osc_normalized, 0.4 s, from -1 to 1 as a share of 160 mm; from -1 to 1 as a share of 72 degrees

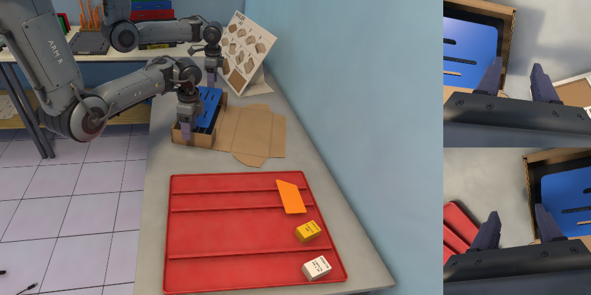R 233 70 91, 0 -1 -100, 17 98 -1, 57. L 295 411 96, 1 2 -100, 17 99 2, 47. Base. Camera 330 -655 657, 2 75 -66, 100 2 5

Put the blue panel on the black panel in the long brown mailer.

[-0.005, 0.002, -0.368, 0.000, 0.000, 0.000, -0.27, -0.002, 0.001, -0.366, 0.000, 0.000, 0.000, -0.07, 0.000, 0.000, 0.000]
